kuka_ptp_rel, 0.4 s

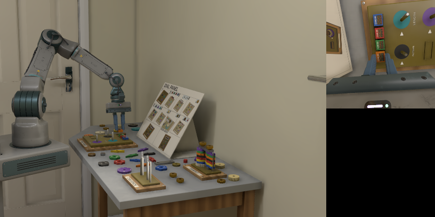R joints -51 48 -66 115 41 52 74, 494 -28 62, -7 -20 -98, -94 34 0, 21. Torso joints 443. Base. Camera -707 -1624 513, 67 72 -18, 74 -68 1

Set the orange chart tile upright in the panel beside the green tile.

PTP_REL {A1 0.61, A2 3.32, A3 0.39, A4 -3.08, A5 -2.15, A6 4.20, A7 2.54}
GRIP(0.0)
